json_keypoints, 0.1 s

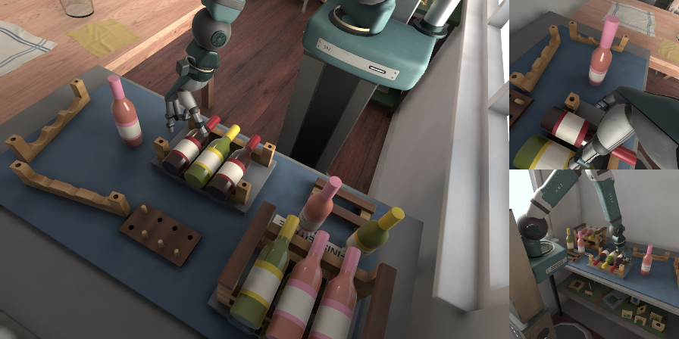R 473 -223 907, 36 44 -82, -1 -88 -48, 71, tips 15 -12 123, 15 105 124, 6 43 75. Base. Camera 839 97 1427, -56 -19 -81, -49 86 13
{"arm": {"points": [430.0, -275.9, 1005.9, 473.3, -183.2, 928.5, 472.0, -263.1, 885.3], "thumb": [15.0, -11.6, 123.1], "index": [15.5, 105.2, 123.9], "middle": [6.1, 43.3, 75.2]}, "base": [0.0, 0.0, 0.000]}

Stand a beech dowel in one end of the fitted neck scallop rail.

{"arm": {"points": [433.2, -275.6, 1020.9, 472.3, -192.1, 936.6, 474.8, -254.0, 905.1], "thumb": [15.0, 4.2, 124.1], "index": [15.4, 92.1, 125.2], "middle": [6.2, 43.0, 74.8]}}
